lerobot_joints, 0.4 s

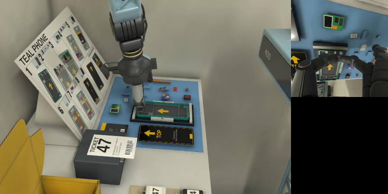R joints -10 55 -39 127 62 23 12, 467 -249 39, -15 -15 -98, 0 -99 16, 5, tips 0 -16 158, 30 100 174, 0 12 160, -30 100 174. Torso joints 584. Camera 475 609 618, -2 -83 -55, -100 1 2
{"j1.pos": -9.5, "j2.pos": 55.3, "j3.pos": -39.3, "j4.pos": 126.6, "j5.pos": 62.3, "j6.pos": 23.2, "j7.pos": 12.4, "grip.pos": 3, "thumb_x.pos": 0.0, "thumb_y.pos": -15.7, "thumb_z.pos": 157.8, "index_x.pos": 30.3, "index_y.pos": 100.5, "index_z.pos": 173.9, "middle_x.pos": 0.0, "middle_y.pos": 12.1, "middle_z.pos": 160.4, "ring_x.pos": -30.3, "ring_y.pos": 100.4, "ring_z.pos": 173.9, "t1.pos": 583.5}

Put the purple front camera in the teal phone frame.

{"j1.pos": -9.8, "j2.pos": 56.6, "j3.pos": -39.4, "j4.pos": 125.9, "j5.pos": 62.3, "j6.pos": 23.9, "j7.pos": 14.4, "grip.pos": 0, "thumb_x.pos": 0.0, "thumb_y.pos": -12.2, "thumb_z.pos": 155.9, "index_x.pos": 30.3, "index_y.pos": 100.2, "index_z.pos": 174.1, "middle_x.pos": 0.0, "middle_y.pos": 6.9, "middle_z.pos": 157.8, "ring_x.pos": -30.3, "ring_y.pos": 100.2, "ring_z.pos": 174.0, "t1.pos": 583.5}
